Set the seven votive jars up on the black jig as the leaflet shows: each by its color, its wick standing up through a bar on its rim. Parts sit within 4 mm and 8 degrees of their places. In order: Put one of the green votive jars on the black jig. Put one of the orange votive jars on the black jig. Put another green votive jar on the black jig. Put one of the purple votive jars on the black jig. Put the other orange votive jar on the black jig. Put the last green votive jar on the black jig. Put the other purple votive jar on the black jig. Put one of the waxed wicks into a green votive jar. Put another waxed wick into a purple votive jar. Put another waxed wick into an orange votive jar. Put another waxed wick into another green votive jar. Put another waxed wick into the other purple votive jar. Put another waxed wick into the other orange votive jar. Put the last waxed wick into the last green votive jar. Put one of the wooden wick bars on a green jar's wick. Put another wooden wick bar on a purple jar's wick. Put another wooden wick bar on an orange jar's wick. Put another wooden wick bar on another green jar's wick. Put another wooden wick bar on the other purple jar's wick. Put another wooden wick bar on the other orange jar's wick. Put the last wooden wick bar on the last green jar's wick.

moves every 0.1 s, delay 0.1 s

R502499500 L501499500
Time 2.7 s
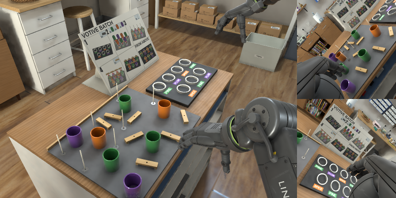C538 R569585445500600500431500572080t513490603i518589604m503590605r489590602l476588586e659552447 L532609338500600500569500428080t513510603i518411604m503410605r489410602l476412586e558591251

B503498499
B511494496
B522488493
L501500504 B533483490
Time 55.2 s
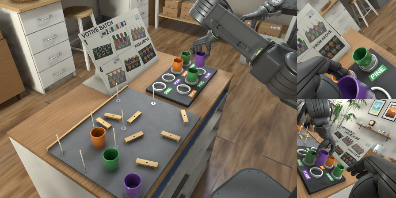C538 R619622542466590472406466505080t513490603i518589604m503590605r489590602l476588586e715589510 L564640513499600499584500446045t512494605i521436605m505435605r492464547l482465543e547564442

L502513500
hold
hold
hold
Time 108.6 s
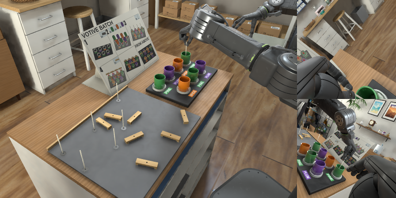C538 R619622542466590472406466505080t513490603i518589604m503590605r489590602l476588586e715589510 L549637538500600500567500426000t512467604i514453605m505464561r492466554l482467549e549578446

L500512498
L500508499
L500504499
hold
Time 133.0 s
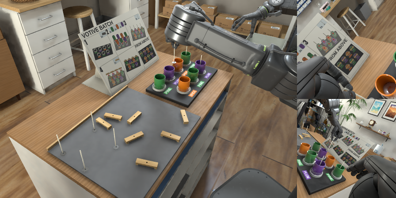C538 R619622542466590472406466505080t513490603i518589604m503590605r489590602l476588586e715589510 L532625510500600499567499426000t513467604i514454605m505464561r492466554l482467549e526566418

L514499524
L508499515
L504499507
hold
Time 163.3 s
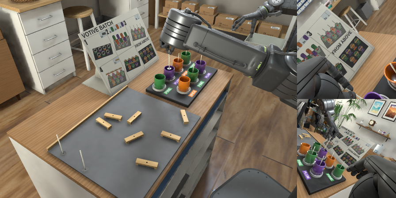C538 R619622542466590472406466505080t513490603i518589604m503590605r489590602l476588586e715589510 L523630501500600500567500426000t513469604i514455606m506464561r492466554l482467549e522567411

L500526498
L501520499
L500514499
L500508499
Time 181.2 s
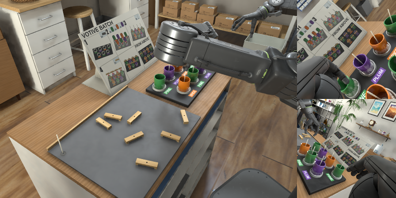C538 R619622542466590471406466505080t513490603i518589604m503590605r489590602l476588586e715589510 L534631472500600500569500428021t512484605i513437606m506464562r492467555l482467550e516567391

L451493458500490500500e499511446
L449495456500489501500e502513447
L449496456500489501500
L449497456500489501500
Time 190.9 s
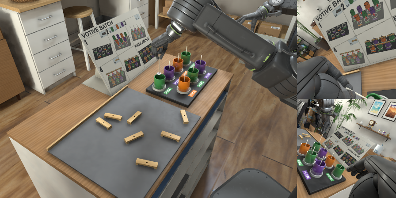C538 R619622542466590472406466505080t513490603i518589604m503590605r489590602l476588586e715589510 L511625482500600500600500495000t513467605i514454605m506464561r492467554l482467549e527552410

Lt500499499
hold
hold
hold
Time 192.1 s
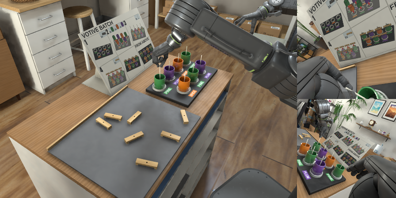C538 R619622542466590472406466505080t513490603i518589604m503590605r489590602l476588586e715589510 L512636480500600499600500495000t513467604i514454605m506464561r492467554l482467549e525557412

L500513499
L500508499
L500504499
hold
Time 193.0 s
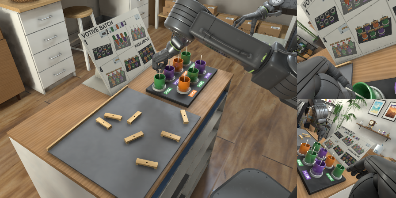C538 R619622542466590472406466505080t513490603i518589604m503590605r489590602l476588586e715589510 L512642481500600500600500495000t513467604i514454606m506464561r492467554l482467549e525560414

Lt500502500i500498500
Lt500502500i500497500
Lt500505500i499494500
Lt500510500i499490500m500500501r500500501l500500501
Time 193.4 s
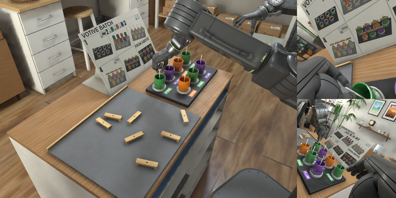C538 R619622542466590472406466505080t513490603i518589604m503590605r489590602l476588586e715589510 L512642481500600500600500495000t512470604i514452605m506464561r492467554l482467549e525560414

Lt500513500i499487500
hold
hold
hold
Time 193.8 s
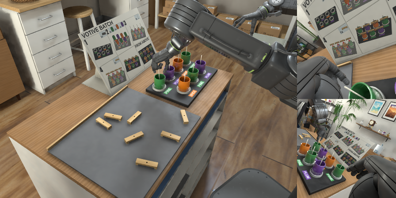C538 R619622542466590472406466505080t513490603i518589604m503590605r489590602l476588586e715589510 L512642481500600500600500495018t512482604i512439605m506464562r492467555l482467550e525560414

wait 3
L500498499
L500494499
L500487499
L501478498
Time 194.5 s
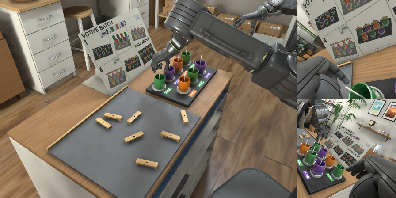C538 R619622542466590472406466505080t513490603i518589604m503590605r489590602l476588586e715589510 L512641481500600500600500495020t512483604i512438605m506464562r492467555l482467550e525560414

L502474495
L505475489
L509481480e500485483
L513487471
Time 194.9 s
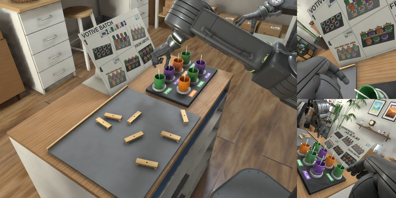C538 R619622542466590471406466505080t513490603i518589604m503590605r489590602l476588586e715589510 L513634479500600500600500495020t512483604i512438605m506464562r492467555l482467550e525556410

L515492467
L515496469
L512498476
L508499483
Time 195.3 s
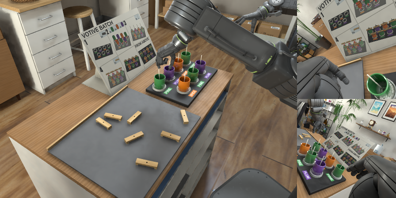C538 R619622542466590471406466505080t513490603i518589604m503590605r489590602l476588586e715589510 L518630470500600500600500495020t512483604i512438605m506464562r492467555l482467550e524552402

L505500489
hold
hold
hold
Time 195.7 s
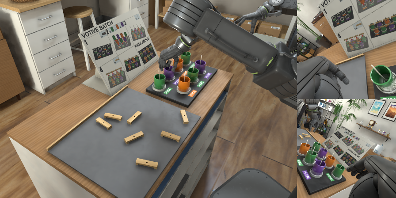C538 R619622542466590471406466505080t513490603i518589604m503590605r489590602l476588586e715589510 L520630466500600500600500495020t512483604i512438605m506464562r492467555l482467550e524552399

hold
Lt500501501i500498500m499500501
Lt500507501i501492501m499499510
Lt500516501i503483501m498488529
Lt500522499i505479499m499469538
Lt501520498i505485499m500452530
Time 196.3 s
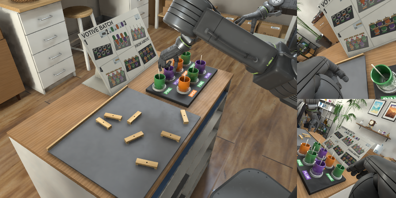C538 R619622542466590472406466505080t513490603i518589604m503590605r489590602l476588586e715589510 L520630466500600500600500495033t512491605i514428607m505462576r492467555l482467550e524552399

Li505490498m502463513
Lt500505499m502478502
Lm501490499
hold
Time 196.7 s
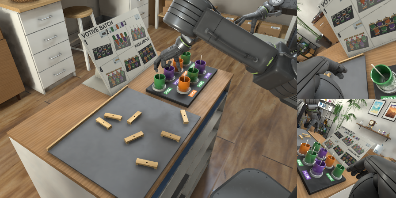C538 R619622542466590472406466505080t513490603i518589604m503590605r489590602l476588586e715589510 L520630466500600500600500495080t513510603i520412605m505416606r492467555l482467550e524552399

L498500499t500495501i500506501m500507500
L494500499500501501500t500489501i500512501m500512500
L485502499500503501500t500488501i500513500m500512500
L474504498501506500500t500488500i500511500m500512500
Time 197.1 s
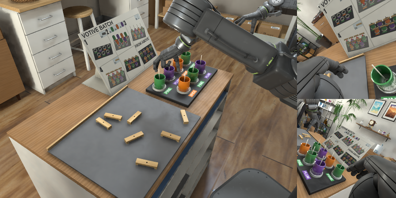C538 R619622542466590472406466505080t513490603i518589604m503590605r489590602l476588586e715589510 L519630466500600500600500495074t513505604i520418606m505418605r492467555l482467550e523552399

L463508496501509500500t500489500i500512500m500512500e492509482
L453511491501512500500t500488500i500512500m500512500e488518473
L448514485500515500500t500498500i499500500m500501500e484531463
L448516478500517500500t500498500i500499500m500500499e482543452
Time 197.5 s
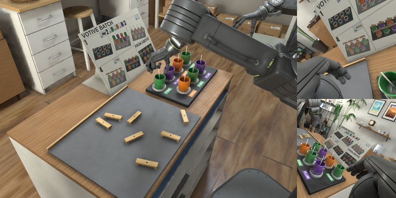C538 R619622542466590472406466505080t513490603i518589604m503590605r489590602l476588586e715589510 L508633465500600500599500486044t513490605i520434605m505434605r492467555l482467550e521555393

L452518469500518501500t500497500i500504500m500504500e485550444
L459520460501518501500i500505500m500505500e492550438
L468522452501518501500t500495500i500504500e500548434
L478523447501517501500t500498500m499500500e507545435
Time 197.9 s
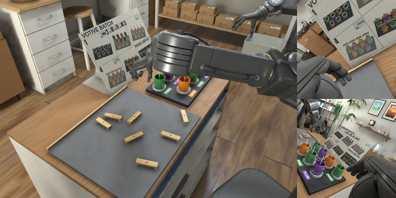C538 R619622542466590472406466505080t513490603i518589604m503590605r489590602l476588586e715589510 L492639457500600499594499466037t513487605i520437606m505437605r492467555l482467550e516570376

L486525445500515501500i500501500m500501500e513538438
L493526446500513501500t500499500i500501500e518528444
L498526453500511500500i500501500e518519456
L502525465500508500500
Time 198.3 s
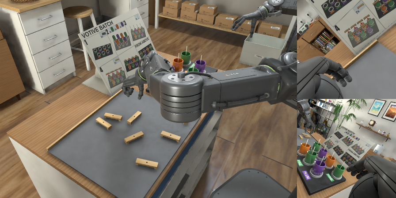C538 R619622542466590472406466505080t513490603i518589604m503590605r489590602l476588586e715589510 L485647439500600500586500449034t513484605i520438606m505438605r492467555l482467550e519584355

L503522477500505500500t500499500
L502516487
L501510494
L501505497
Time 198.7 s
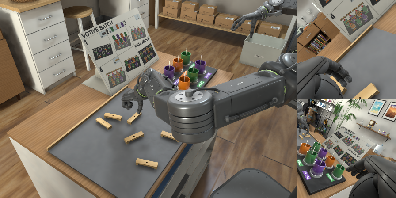C538 R619622542466590472406466505080t513490603i518589604m503590605r489590602l476588586e715589511 L486655430499600500582500443032t513483605i520439606m505439605r492467555l482467550e523587346

hold
hold
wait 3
L501499501
hold
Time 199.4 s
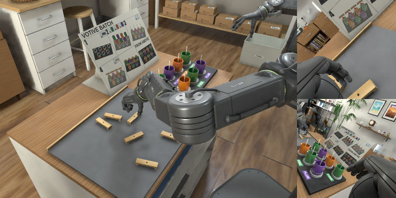C538 R619622542466590472406466505080t513490603i518589604m503590605r489590602l476588586e715589511 L486656429499600500582500443032t513483605i520439606m505439605r492467555l482467550e523587346

hold
hold
L501503500500501500500t500502500i500497500m500497500
L501508500t500503500i500496500m500496500
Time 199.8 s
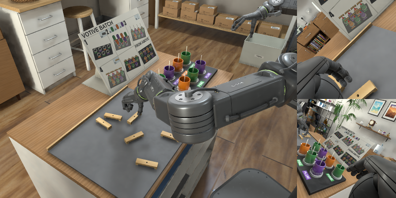C538 R619622542466590472406466505080t513490603i518589604m503590605r489590602l476588586e715589511 L486656429499600500582500443032t513483605i520439606m505438605r492467555l482467550e523587346

L501513500
L501515499
L500513499
L500509499
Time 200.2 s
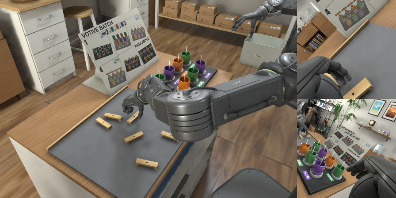C538 R619622542466590472406466505080t513490603i518589604m503590605r489590602l476588586e715589511 L486661430500600500581500442038t513486605i520435606m505435605r492467555l482467550e522587348

hold
L501501500
hold
hold
Lt500496500i500503500m500503500
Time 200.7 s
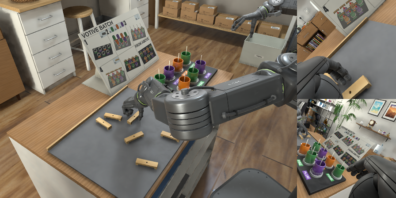C538 R619622542466590472406466505080t513490603i518589604m503590605r489590602l476588586e715589510 L486662429499600500581500442039t513486605i520435606m505435605r492467555l482467550e522588348

Lt500494500i500505500m500505500
Lt500494500i500505500
Lt500495500i500506500m500505500
Lt500496500i500506500m500505500
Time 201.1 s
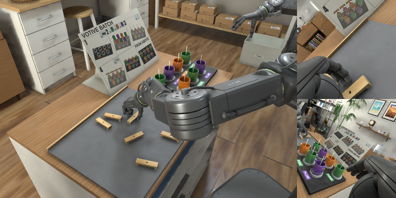C538 R619622542466590472406466505080t513490603i518589604m503590605r489590602l476588586e715589510 L486662429499600500581500442028t513480605i520440606m505439605r492467555l482467550e522588348

Lt500496500i500506500m500505500
Lt500496500i500506500m500505500
Lt500496500i500506500m500505500
Lt500495500i500506500m500505500
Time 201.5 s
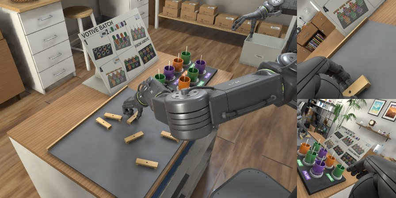C538 R619622542466590472406466505080t513490603i518589604m503590605r489590602l476588586e715589510 L486662429499600500581500442017t513476605i520447606m505446605r492467555l482467550e522588348

Lt500500499i500501499m500505500
Lt500495499i499504499m500501500
Lt501490497i499505498m500502498r500499499l501500499
Lt501487497i499506499m500502498r500500497l501500498
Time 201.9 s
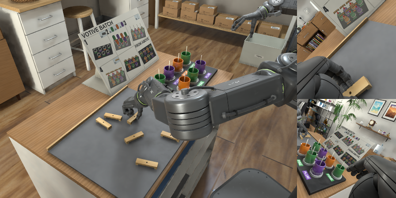C538 R619622542466590472406466505080t513490603i518589604m503590605r489590602l476588586e715589510 L486662429499600500581500442015t513476605i520449606m506448606r492467555l482467550e522588348

Li499506498m500503498
Lt501489497m499504498r500500498l500500498
Lr500500498l500500498
Lr500500498
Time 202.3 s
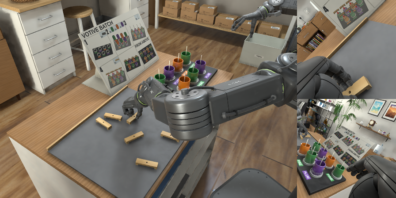C538 R619622542466590472406466505080t513490603i518589604m503590605r489590602l476588586e715589511 L486662429499600500581500442014t512475605i520449606m505448605r492466552l482467547e522588348

Lm500504499r500500498l500500498
hold
L501498499r500500498l500499498
L501494499
L501486499
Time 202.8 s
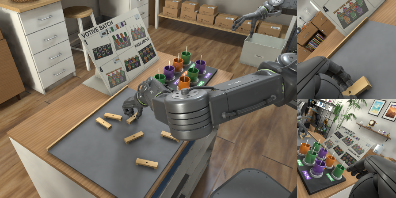C538 R619622542466590472406466505080t513490603i518589604m503590605r489590602l476588586e715589510 L486662429499600500581500442014t512475605i520449606m505448605r492467550l482467545e522588348

L500476500t502490497r499499499l500499499
L502466503
L506458509
L513454520
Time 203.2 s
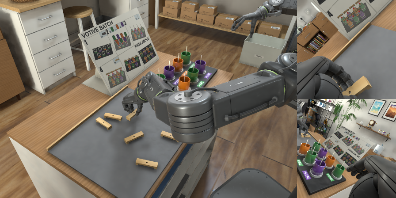C538 R619622542466590472406466505080t513490603i518589604m503590605r489590602l476588586e715589510 L486656430499600500582500442014t513475605i520449606m505448605r491466548l482465543e523587346

L520456532r500499499
L526461544
L531468552500499499500
L533474556
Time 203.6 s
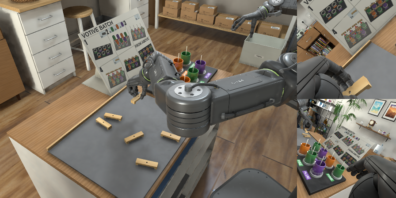C538 R619622542466590472406466505080t513490603i518589604m503590605r489590602l476588586e715589511 L492641439499600500582500442014t513475604i520449606m505448605r491465547l482465543e520584351

L535480558e485481559
L536484559e488482563
L536487560e493481567
L537490560
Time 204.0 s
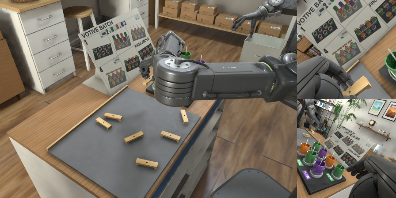C538 R619622542466590472406466505080t513490603i518589604m503590605r489590602l476588586e715589510 L503634458500600500582500443014t513475604i520449606m505448605r491465547l482465543e515579369

L537493560e503483569
L537494560501499500500e510480572
L536494560e517475572
L536495560e522480570
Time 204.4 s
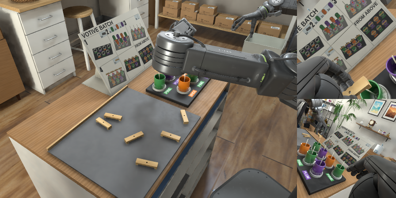C538 R619622542466590472406466505080t513490603i518589604m503590605r489590602l476588586e715589510 L515631479500600499582499443014t513475604i520449606m505448605r491465547l482465543e516572393

L536496560e526489568
L536497560e527503564
L536499560
L536499560501499500500
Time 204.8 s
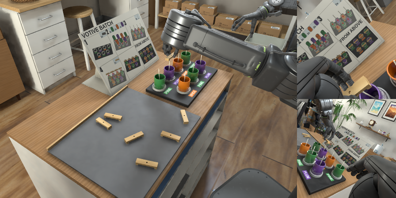C538 R619622542466590472406466505080t513490603i518589604m503590605r489590602l476588586e715589510 L527630500500600499583499444014t513475604i520449606m505448605r491465547l482465543e524568416

L536500560
L535500559
L534501557e551513552
L530502550e550514544
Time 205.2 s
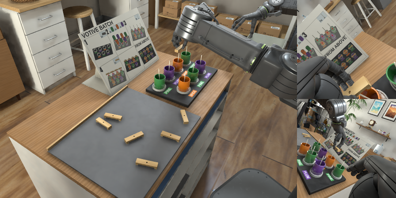C538 R619622542466590472406466505080t513490603i518589604m503590605r489590602l476588586e715589510 L540630520500600499583499445014t513475604i520449606m505448605r491465547l482465543e537572435

L524502540e544517535
L517502529e534519524
L510504518e524518517
L505503509
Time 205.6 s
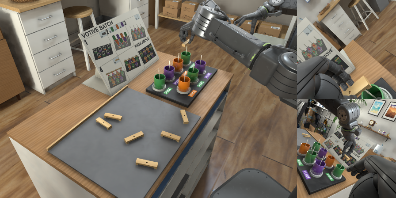C538 R619622542466590472406466505080t513490603i518589604m503590605r489590602l476588586e715589510 L549631536501600499583499445014t513475604i520449606m505448605r491465547l482465543e552577448

L501502503
hold
hold
hold
